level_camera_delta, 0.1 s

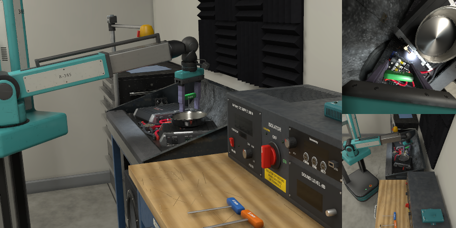R 59 430 2053, -4 100 9, -76 3 -65, 75. Camera 1340, -1 22 98, 100 5 0

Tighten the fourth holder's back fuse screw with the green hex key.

R499501500498545504490
